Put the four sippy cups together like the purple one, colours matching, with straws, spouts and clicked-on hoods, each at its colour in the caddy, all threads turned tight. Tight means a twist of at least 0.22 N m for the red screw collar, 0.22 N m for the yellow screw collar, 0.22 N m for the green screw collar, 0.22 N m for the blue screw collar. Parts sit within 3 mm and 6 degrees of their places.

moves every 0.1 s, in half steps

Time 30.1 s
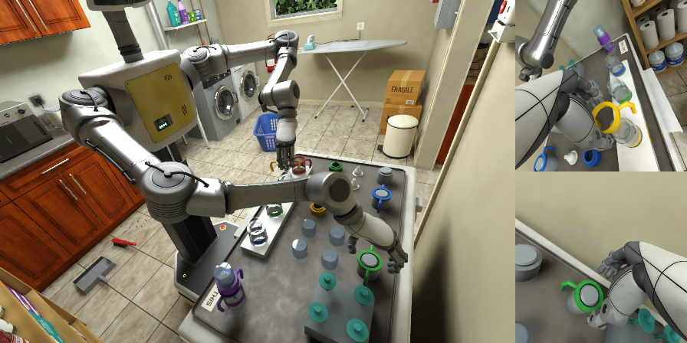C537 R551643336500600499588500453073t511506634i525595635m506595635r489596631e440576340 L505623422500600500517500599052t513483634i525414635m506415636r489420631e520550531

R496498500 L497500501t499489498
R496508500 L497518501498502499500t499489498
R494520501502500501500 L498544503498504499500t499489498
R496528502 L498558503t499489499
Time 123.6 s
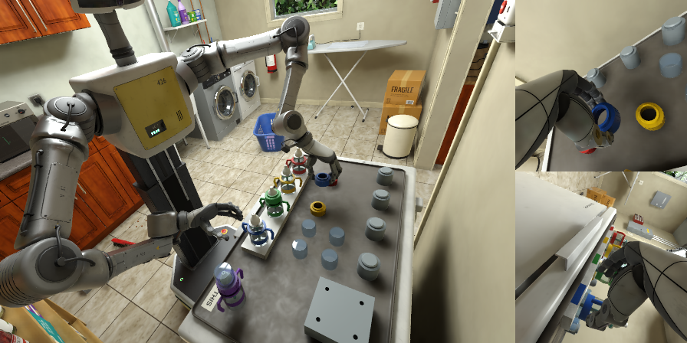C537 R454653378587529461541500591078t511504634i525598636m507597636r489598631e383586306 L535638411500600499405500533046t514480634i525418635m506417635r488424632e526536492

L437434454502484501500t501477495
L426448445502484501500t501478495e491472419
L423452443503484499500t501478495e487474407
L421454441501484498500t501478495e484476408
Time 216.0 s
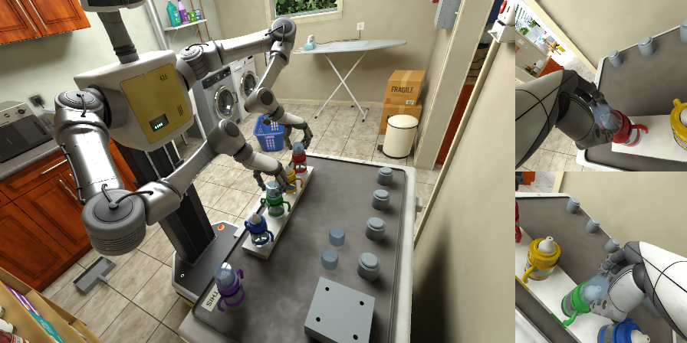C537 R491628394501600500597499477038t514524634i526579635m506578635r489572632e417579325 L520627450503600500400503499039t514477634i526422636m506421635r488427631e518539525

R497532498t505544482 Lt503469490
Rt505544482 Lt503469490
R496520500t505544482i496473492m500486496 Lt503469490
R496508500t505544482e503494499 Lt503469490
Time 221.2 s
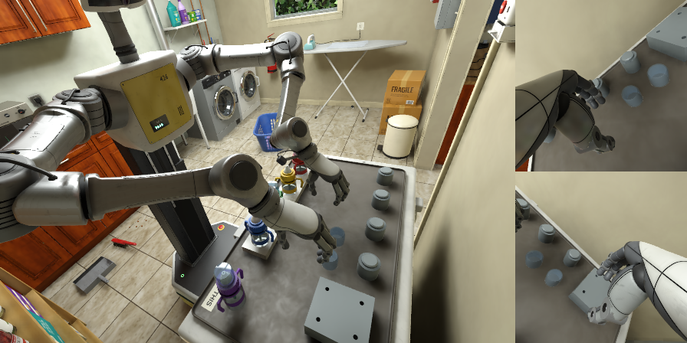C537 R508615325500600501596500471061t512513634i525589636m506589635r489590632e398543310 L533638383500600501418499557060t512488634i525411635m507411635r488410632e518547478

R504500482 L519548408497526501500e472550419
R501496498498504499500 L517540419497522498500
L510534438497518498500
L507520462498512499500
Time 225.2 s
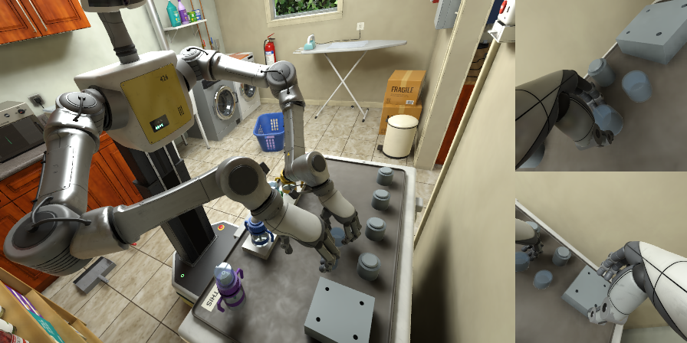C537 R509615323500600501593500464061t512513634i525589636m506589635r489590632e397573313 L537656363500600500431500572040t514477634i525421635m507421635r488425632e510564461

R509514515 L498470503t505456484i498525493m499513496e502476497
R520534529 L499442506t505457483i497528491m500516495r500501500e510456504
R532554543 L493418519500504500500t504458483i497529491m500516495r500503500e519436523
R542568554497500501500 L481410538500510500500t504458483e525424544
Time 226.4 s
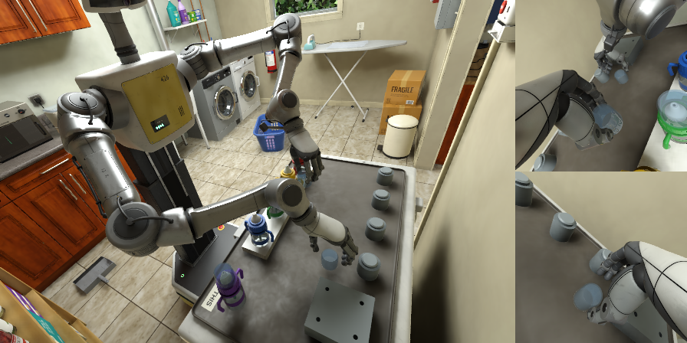C537 R528649345499600499594500465061t512513634i525589636m506589635r489590632e417593332 L517622401500600499454501589038t514476634i525421635m506421635r488428632e520534502

L446462594502520501500t504458483e489458585
L448472595502520501500t504458483e486470588
L455486583502518501500t504458483e485480573
R498498499 L466496562502514501500t504458483
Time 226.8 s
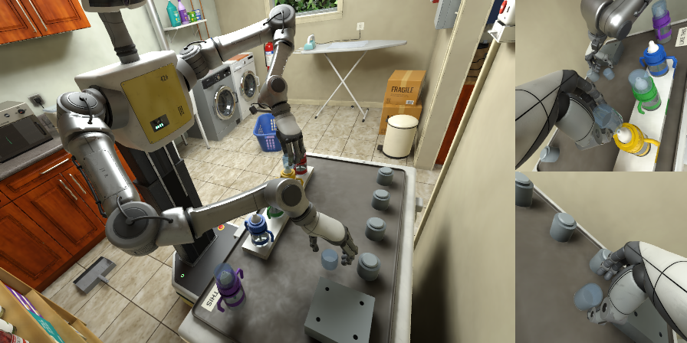C537 R527649345500600499594500465061t512513634i525589636m506589635r489590632e417593332 L508617419501600499466502594038t514476634i525421635m506421635r488428632e518528520

L480500532t503458483
Lt503458483
Lt503458483
L497498501502500501500t503458483
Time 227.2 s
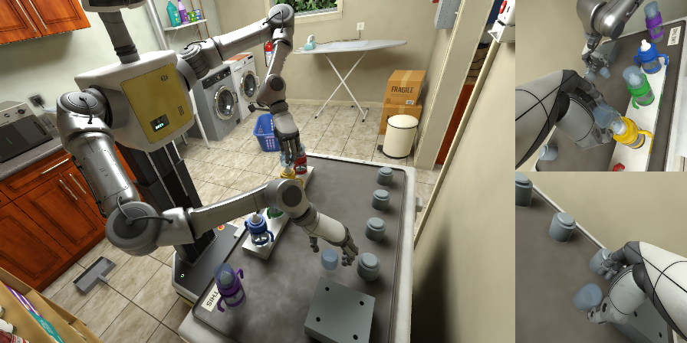C537 R528649345500600499594500465061t512513634i525589636m506589635r489590632e417593332 L506617422500600500468501595038t514476634i525421635m506421635r488428632e517527524

Lt503458483
L497498501t503458483
Lt503458483
Lt503458483
L497498498t503458483
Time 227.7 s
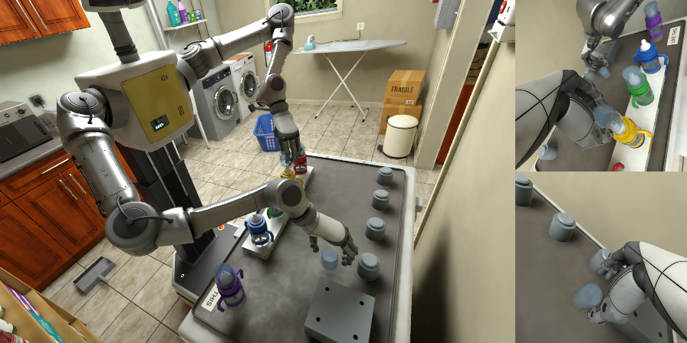C537 R528649345500600499594500465061t512513634i525589636m506589635r489590632e417593332 L506617422500600500468500595038t514476634i525421635m506421635r488428632e517527524

R498498499 L497498498t503458483
Lt503458483
Lt503458483
Lt503458483
Lt502458483
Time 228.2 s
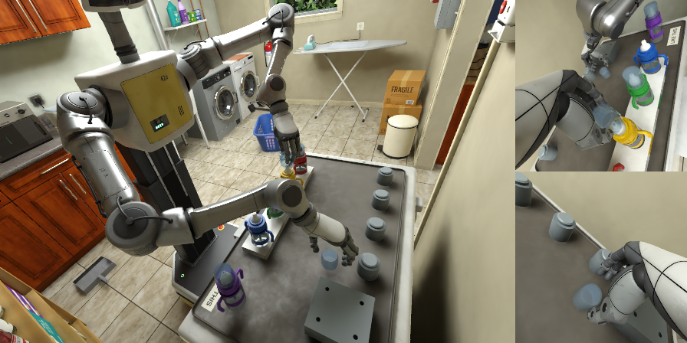C537 R528649344500600499594500465061t512513634i525589636m506589635r489590632e417593332 L506617422500600500468500595038t514476634i525421635m506421635r488428632e517527523

R496506500 L497514501t502458483
R494518501503500499500 L499540502t502458483
R494528501 L501550503t502458483
R496530502 L501544503t502458483
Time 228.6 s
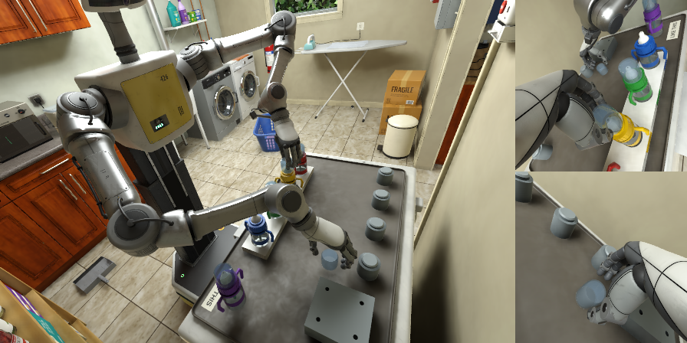C537 R527652344500600500594500465061t512513634i525589636m506589635r489590632e416595333 L507624422500600500468500595038t514476634i525421635m506421635r488428632e518533523

R496526502t501504500i500497500m500496500r500497500 L499530502t502458483
R497516501t501507500i500493500m500493500r500493500 L497520501t502458483
R497506501t502510500i500490500m500490500r500490500 L494520501t502458484
Rt502510500i500490500m500490500r500489500 L497524501t502458483
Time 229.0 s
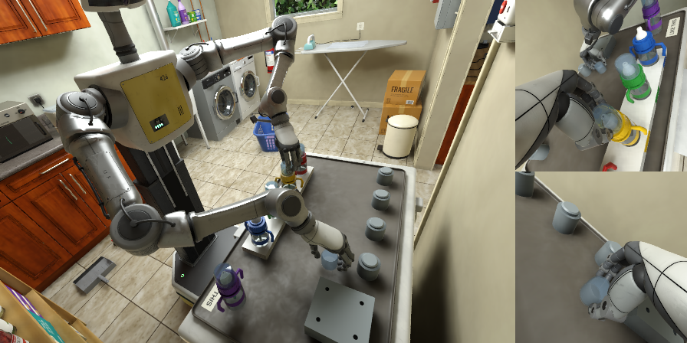C537 R527656345500600500594500465047t513519634i525583636m506582635r489583632e416597334 L506628422500600500468500595038t514476634i525421635m506422635r488428632e519537523

Rt502510500i500494500m500495500r500494499 L501526503t502458483
Rt500506499i500495499m500498499r500495499 L501530503t505457483i497528492m500515496
Rt502523494i499486496m500494497 L499530502t505457482
Rt504539486i498477493m500488496 Lt505456482
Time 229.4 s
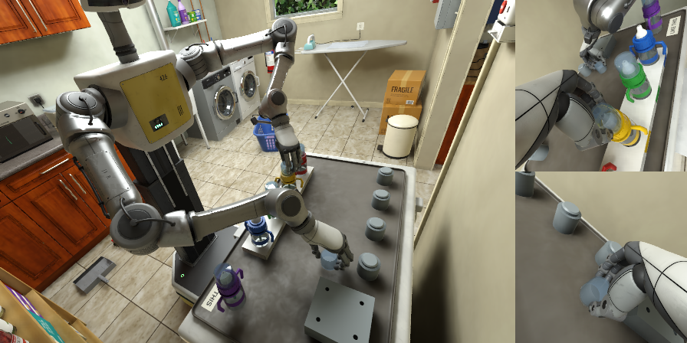C537 R527656345500600500594500465040t514523634i526579635m506579635r489575631e416597334 L506629422501600499468501595038t514476633i525421635m506423634r488428632e519539523

R499484497t505543483i497474492m500487496 L499516502t505456482
R499456497t505543482i497472491m500484495e505474484 L500504504t505457482e500492496
R491428504500486500500t505543483r500498500 L500490504500484500500t505457483e499498497
R473408514500462500500t505542483i497471491 L497480505498454499500t505457483e504510498
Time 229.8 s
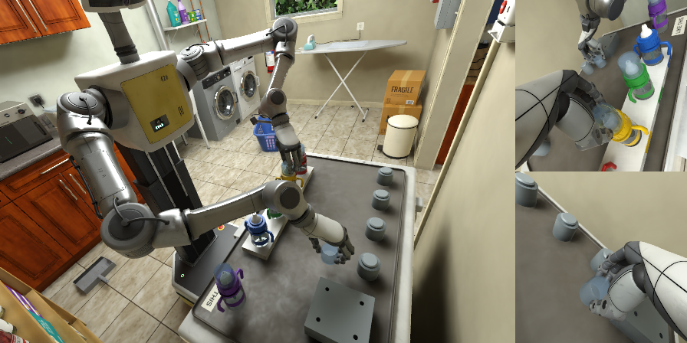C537 R527649345500600500595500468038t514525634i526579635m506579635r489574631e415592331 L507628422500600499464501593038t514475633i525420635m506422635r488428632e519538523

R447406524500436500500t505542482 L492476505497426498500t505458483e507526474
R421418533502412501500t505543482 L489482503498408499500t505458483e513532442
R406436538502398501500t505543482 L488492500500398500500t505458483e515536411
R404442537502392501500t505542483e458410450 L492498497501394498500t505458483e512536390
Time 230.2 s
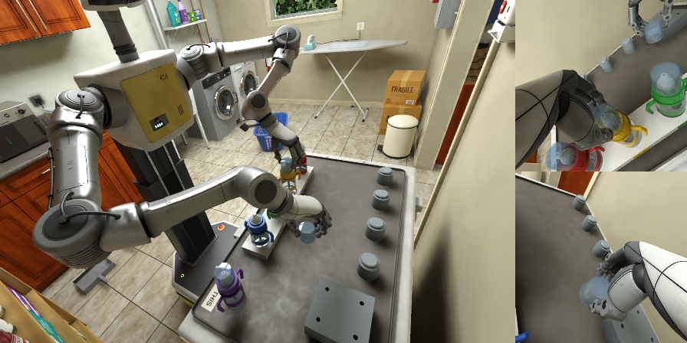C537 R513632351501600499597500525038t514525634i527579635m507579635r489572631e404575317 L506625422501600497417502555038t514475633i525420636m506422635r488428632e521544513

R405444540503392502500t505542483e472426466 L495500497503400499500t505458483e505534390
R405440542503392502500t505542482e488442481 L497498498503412499500t505458483
R403444546502394504500t505542482 L496498502503438499500t505458483
R399454548502392504500t505542483 L495502504501470498500t505458483
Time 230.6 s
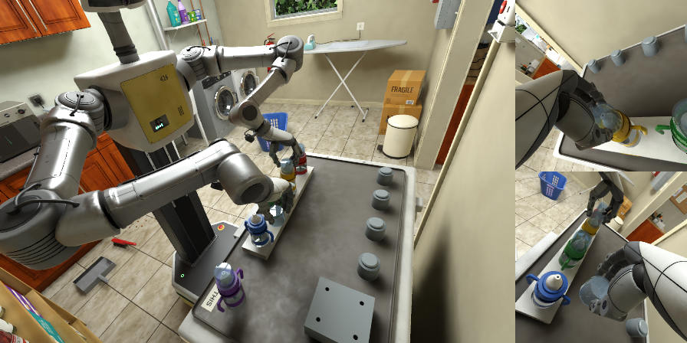C537 R491620360501600499544501590038t514525634i527579635m507579635r489572631e398563311 L506626422502600499400502495038t514475633i525420636m506422635r488428632e521551496

R409468545502402504500t505542483 L498504503501492498500t505458483
R425482538502418504500t505542483 Lt505458483
R449494525502444504500t505542483 L499500502t505458483
R475498513501472503500t505542483 Lt505458483m500515495
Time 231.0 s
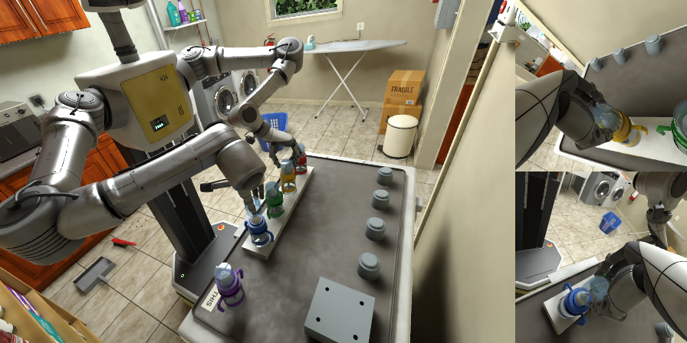C537 R477617367501600500495500600038t514525634i527579635m507579635r489572631e400562311 L506627422502600500400502494038t514475633i525420636m506422635r488428632e521552494

R492500505t505542483 Lt505458483
Rt505542483i495471491 Lt505458483
Rt505542483 Lt505458483m501515495
Rt505542483 Lt505458483
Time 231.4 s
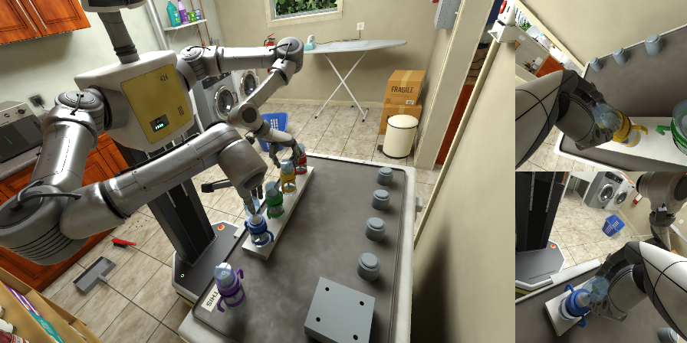C537 R477617367500600500493500600039t514525634i526579636m506579635r489572631e401562312 L506627422502600500400502494038t514475633i525420636m505422635r488428632e521552494

Rt505542483 Lt505458483
R498500503t505542483 L498496503t505458483
Rt505542483 Lt505458483
R498498503t505542483 Lt505458483
Rt505542483 L498498503t505458483
Rt505542483 Lt505458483
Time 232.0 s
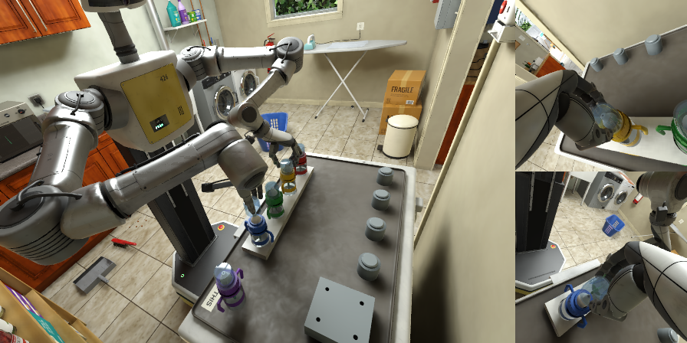C537 R477617367500600500493500600039t514525634i525579636m506579635r489572631e401562312 L505627422503600500400503494038t514475633i525420636m506422635r488428632e521552494

Rt505542483 Lt505458483
Rt505542483e503530507 L499498502t505458483
R498498503t505542483e500566514 Lt505458483
R498500503t505542483e502588523 Lt505458483
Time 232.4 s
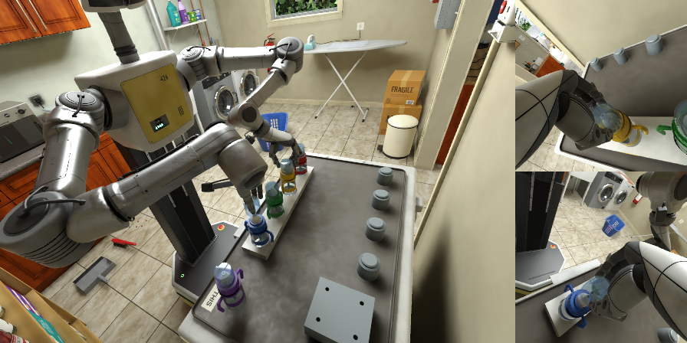C537 R477617367500600500493500600039t514525634i525579636m506579635r489572631e401568313 L505627422503600500400503494038t514475633i525420636m506422635r488428632e521552494

Rt505542483e505590529 Lt505458483
Rt505542483e508588536 Lt505458483
Rt505542483e511586542 Lt505458483
Rt505542483e515578544 Lt505458483
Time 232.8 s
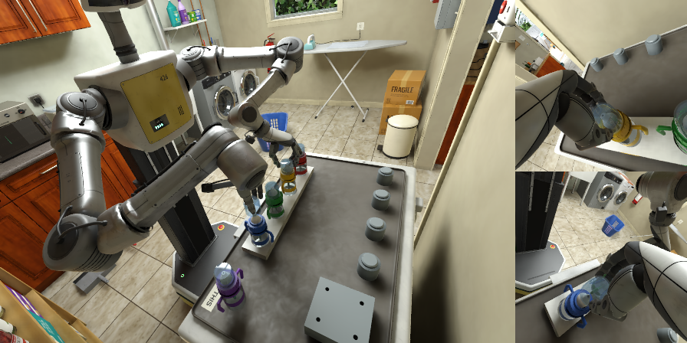C537 R477617367500600500493500600039t514525634i525579636m506579635r489572631e401586320 L506627422502600500400502494038t514475633i525420636m506422635r488428632e521552494

Rt505542483 Lt505458483
Rt505542483 Lt505458483
Rt505542483 Lt505458483
Rt505542483 Lt505458483
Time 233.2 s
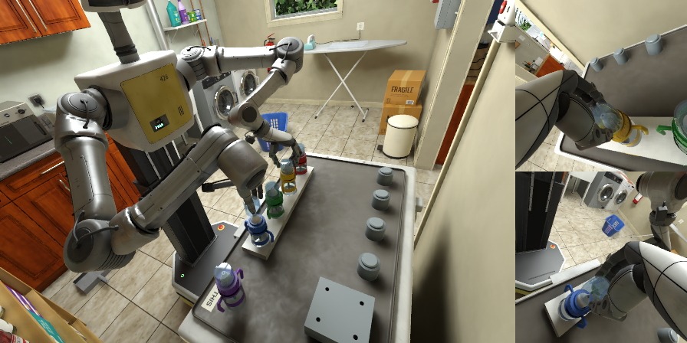C537 R477617367500600500493500600039t514525634i525579636m506579635r489572631e402592323 L505627422502600500400502494038t514475633i525420636m506422635r488428632e521552494

Rt505542483 Lt505458483
R499508502t505542483e503510507 Lt505458483
R499532497t505542483 L499500502t505458483
R500550496t505542483 L499502502t505458483
R499544497t505542483 L499504502t505458483
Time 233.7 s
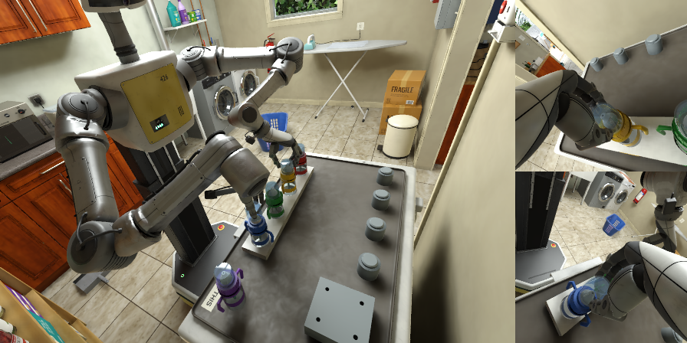C537 R477623366500600500493500600039t514525634i525579636m506579635r489572631e401595324 L506627422502600500400502494038t514475633i525420636m506422635r488428632e521552494

R497530501t505542483 L499504502t503473492i499518496m500509497
R498518503t505542483 L498504503t500495500i500503500m500502500
R498514503t505542483 L498504503t500501500i499500500m500499500r500499500
R499518502t505542483 Li499499500
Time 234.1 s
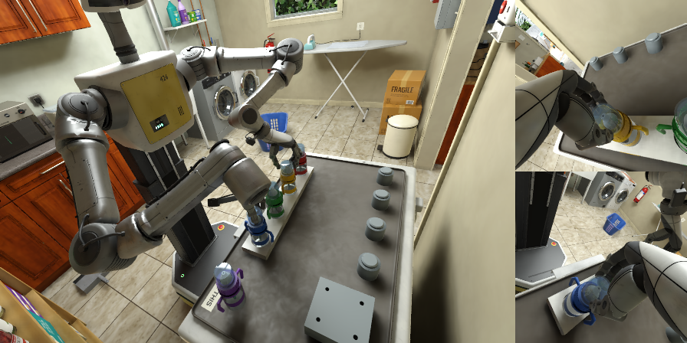C537 R477628366500600500493500600039t514525634i525579635m506579635r489572631e400597325 L506628423502600500400502494041t514478634i526420636m506421636r488428632e521553495

R499522502t504542483 Lm500499500r500498500
R497526501t505543482i497472491 Lt500500499i500499500m500499500r500498500
R497528501t505543482m500485496 Lt500503500i500496500m500496500r500496500
Rt505543482 Lt499508500i500492500m500492500r500490500
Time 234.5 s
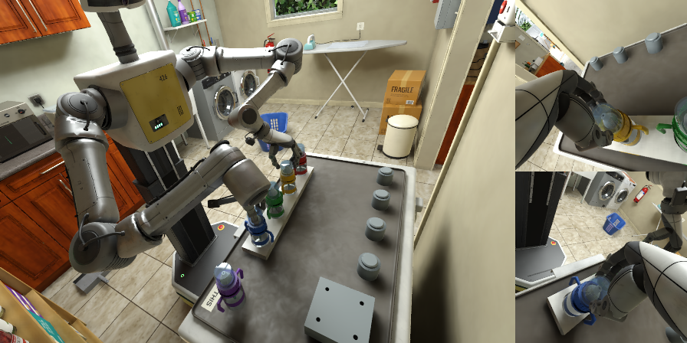C537 R477628366501600500493500600038t514524634i525578635m506578634r489572631e400597325 L505628423503600500400503494045t514479633i525417636m506419636r488425632e521553495

R497522501t505544482 Lt498510500i500491499m500490499r500486500
R497508501t505544483i497473492 Lt499509500i500492499m501491499r500486500
R497494501502508501500t505544483 L501490498t499505500i500496500m501496500
R497484501504532500500t505544482 L498468499t500501500i500499500
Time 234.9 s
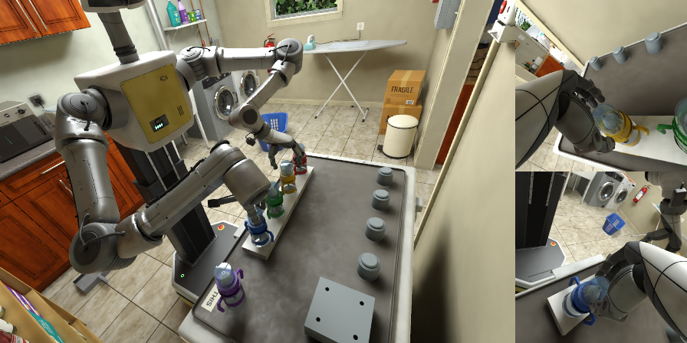C537 R478628366500600501495499600039t514524634i525579635m506579635r489572631e400597325 L506628422502600500400502494066t512490634i525407635m507408635r488409632e521553495

R494478501503558499500t505543483e479508496 L504448505500508500500t500501500m500500501r500498500e503456518
R493480503501578498500t505543483i497472491m500484495e438528497 L521436520500528500500t499504500i500497500m500496500r500495500e504436559
R492490505501588498500t505543483 L544440535502552501500t499507500i500493500m500493500r500493500
R494496506501590498500t505543483 L568464547502574501500i500495500
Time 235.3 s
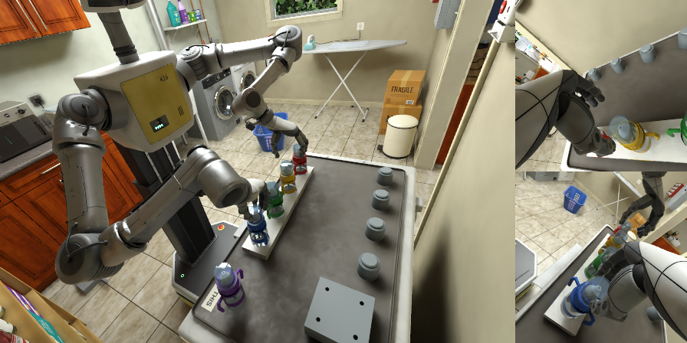C537 R477625366501600502545498589039t514524634i526579635m506579635r489572631e388603324 L511617425502600500401502513073t511493634i525404635m507404635r488403632e521542506

R499498506501592498500t505543483e449548522 L582486553502588501500
R500498507498592499500t505543483 L587498557501592503500
R501498506498586499500t505543483 L582496551499586502500e457458619
R498498503499576497500t505543483 L564496542499572502500
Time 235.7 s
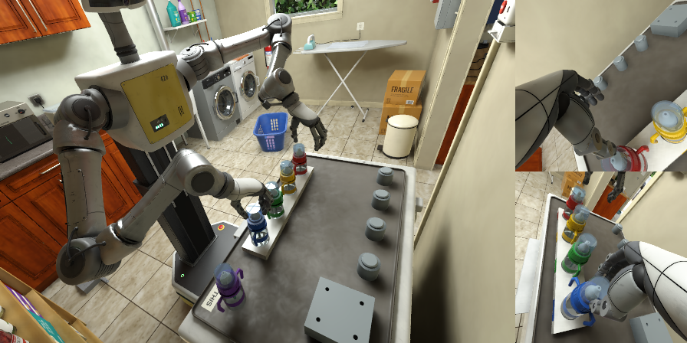C537 R477625367502600501590498543039t514524634i526579635m506579635r489572631e379612330 L528615436500600501428499569079t511496634i525402635m507401635r488401632e514533537

R497500501501558498500t505543483 L542494526497552501500
R497506501500532500500t505543483 L519496512497528501500
R500508500t505543483
Rt505543483
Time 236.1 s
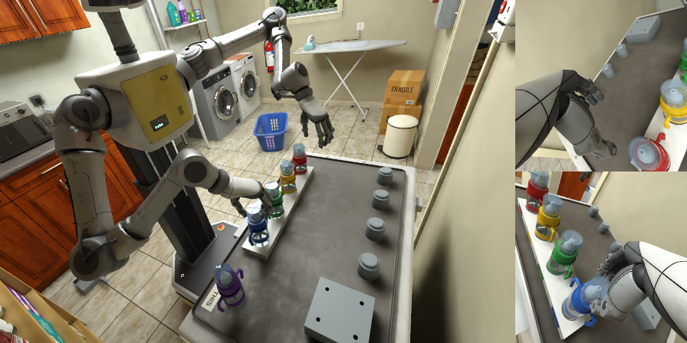C537 R477626367502600501598498517039t514524634i526579635m506579635r489572631e379618335 L533614439500600500447500585079t511496634i525402635m507401635r488401632e511529542

Rt505543483
Rt505543483
Rt505543483
Rt505543483
R497498501t505543483
R497498498t505543483 L498500499
Rt505543483
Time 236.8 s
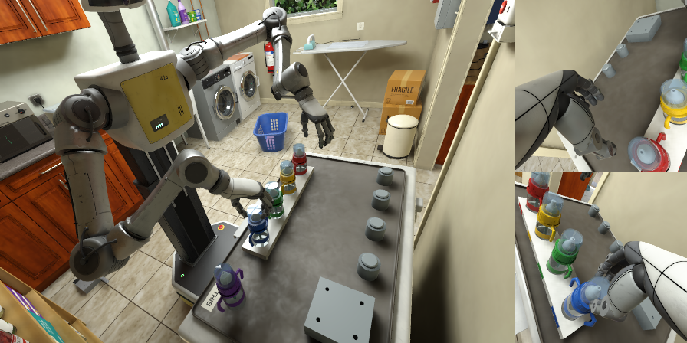C537 R477626367502600501598498518039t514524634i526579635m506579635r489572631e379618335 L534615439500600500447500585079t511496634i525402635m507401635r488401632e511529542

Rt505543483
Rt505543483
Rt505543483
Rt505543483
R496498500t505543483
R493498500t505543483
Rt505543483
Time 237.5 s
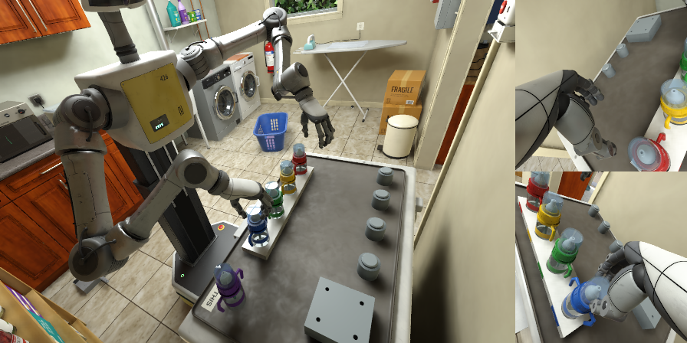C537 R477626367502600501598498518039t514524634i526579635m506579635r489572631e378618335 L534615439500600500447500585079t511496634i525402635m507401635r488401632e511529542

Rt505543483
Rt505543483
Rt505543483
Rt505543483
R497498498t505543483
R497500498t505543483
R497502498t505543483
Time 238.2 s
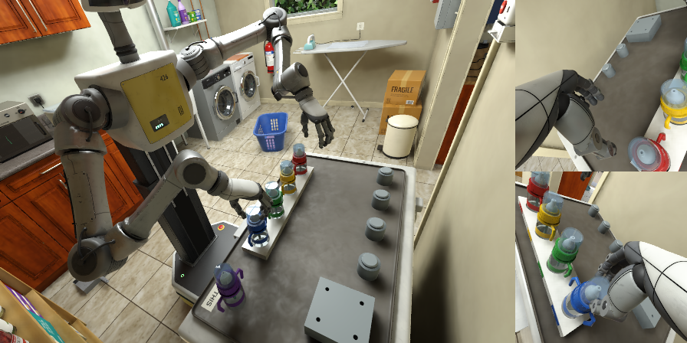C537 R476626366502600501598498518039t514524634i526579635m506579635r489572631e378618334 L534615439500600500447500585079t511496634i525402635m507401635r488401632e511529542

R497504501t504537487i497475493m500486496
R497504501t501516496i499490498m500494498
R497502501t500499500i500501500m500500501
R497500501m500501500r500501500
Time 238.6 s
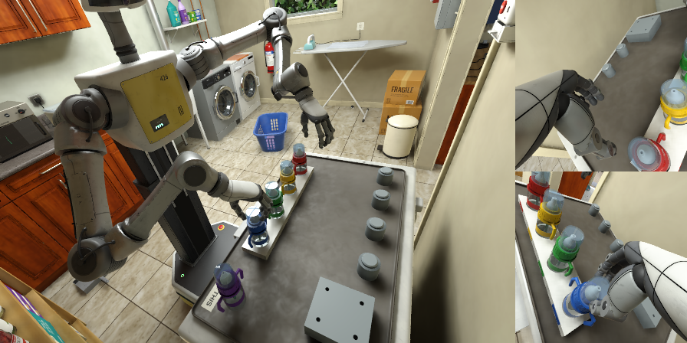C537 R476627366502600501598498518041t514523634i526580636m506579635r489572631e377618335 L534615439500600500447500585079t511496634i525402635m507401635r488401632e511529542

Ri500501500m500501500r500502500
Rt500501500i500501500r500502500
Rt500499500i500502500m500502500r500503500
Rt499495500i499506500m500506500r500507500
Rt499491500i499508500m500510500r500512500
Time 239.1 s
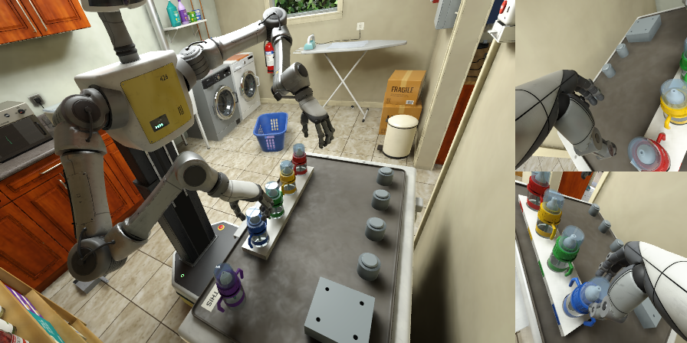C537 R476627366502600501598498518051t513518634i526585636m506585636r489579631e377618335 L534615439500600500447500585079t511496634i525402635m507401635r488401632e511529542

Rt498490500i499509500m500510500r500514500
Rr500510500
R498482499i500502500m500502500e512500500
R497460498t500499500i500499500m500499500
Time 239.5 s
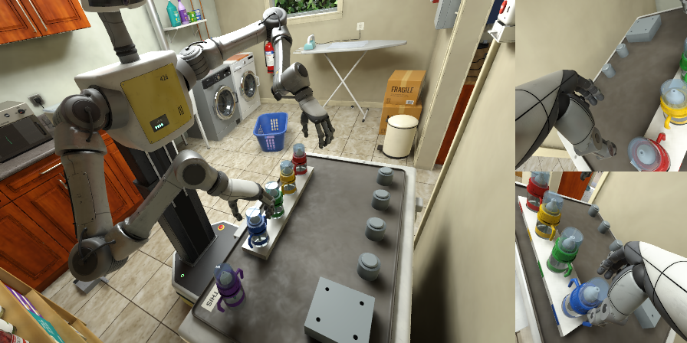C537 R476625366502600501598497518066t512510634i525592636m506593636r489591631e378618335 L534615439500600500447500585079t511496634i525402635m507401635r488401632e511529542

R498444480500502500500t500497500i500502500m500502500r500504500
R501440453500506500500t499494500i500506500m500506500r500507500
R504456429499508502500t499494500i500507500r500507500
R504480411499510502500 L497498498
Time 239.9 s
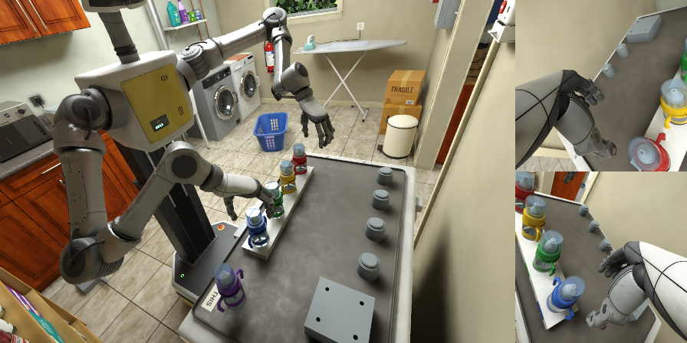C537 R477615355502600500599498514077t511504634i525598636m506598636r489598631e380612329 L534615439500600500447500585079t511496634i525402635m507401635r488401632e511529542

R504492403499512502500
R502494405499514502500
R504494422499512502500
R503496443499508502500
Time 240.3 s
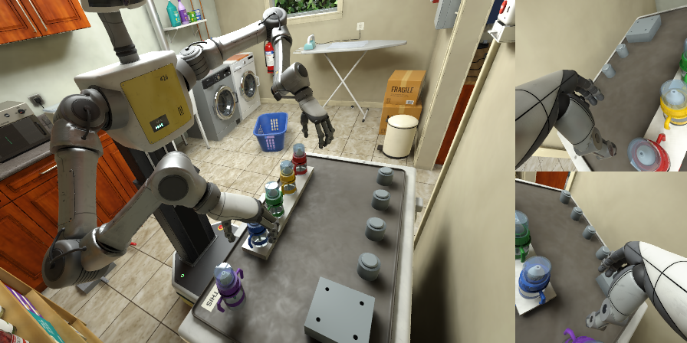C537 R478615338500600500600500506079t511504634i525599636m506598636r489599631e377607325 L533615439500600500447500585079t511496634i525402635m507401635r488401632e511529542

R501498468
R498498487498502499500
hold
hold
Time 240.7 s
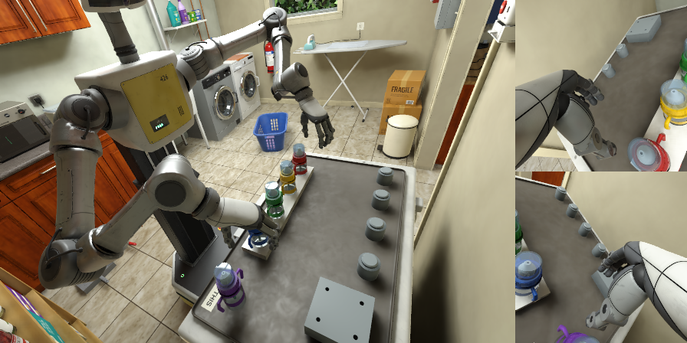C537 R478614334500600500600500504079t511504634i525599636m506598636r489599631e376606324 L533615439500600500447500585079t511496634i525402635m507401635r488401632e511529542

hold
hold
R497502524500482500500
R496506552500462500500
R495510577500444500500
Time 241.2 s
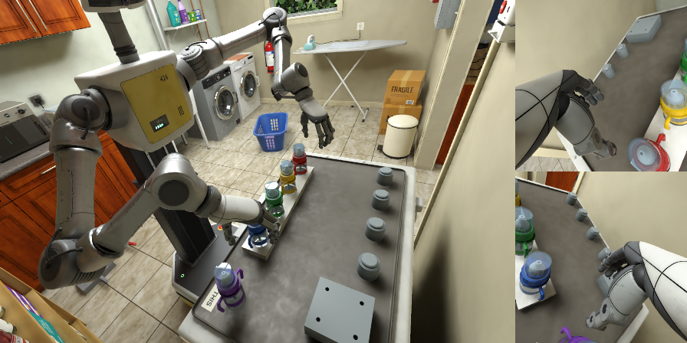C537 R478615339500600500599500517079t511504634i525599636m506598636r489599631e376605323 L533615439500600500447500585079t511496634i525402635m507401635r488401632e511529542

R492512592500434500500t500502500i500499500m500498500r500498500e523500505
R492514601502426501500t501505500i500496500m500495500r500494500e534500507
R493512599502426501500t501505500
R494512581502438501500t501505500i500496500m500495500r500495500
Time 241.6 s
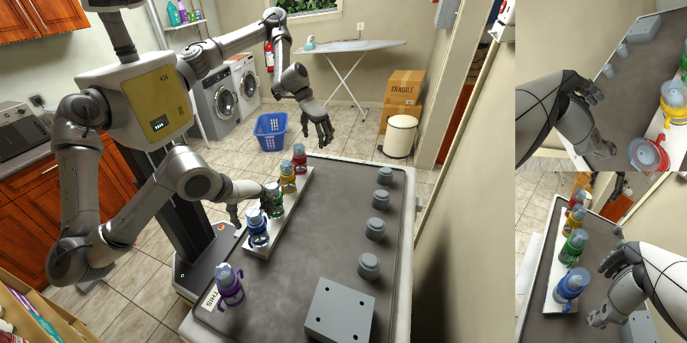C537 R477618359500600499578501562071t512508634i525595636m506594636r489594631e382605324 L533615439500600500447500585079t511496634i525402635m507401635r488401632e511529542

R496508559502452501500i500496500
R496504533503472499500t500501500i500501500m500499500
Rt501511500i499495500m500497500
Rt500501500i500499500m500499500
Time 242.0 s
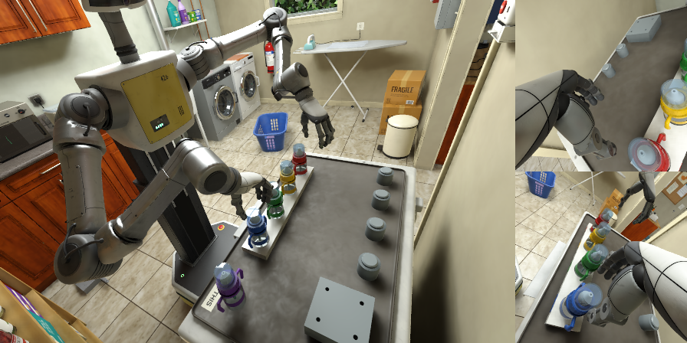C537 R477620367500600500562500578064t512512634i525593636m506591636r489592631e386604325 L534615439500600500447500585079t511496634i525402635m507401635r488401632e511529542

R497498498500500500500t500505500i500498500m500498500
R498502499t499496500m500501500
R497522498
R496540495
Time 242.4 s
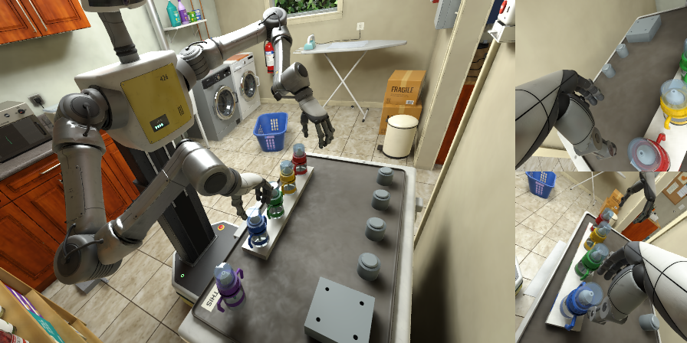C537 R477622366500600500562500579062t512513634i525591636m506590636r489592631e385605325 L534615439500600500447500585079t511496634i525402635m507401635r488401632e511529542

R496536495
R497522498t500499500
hold
hold
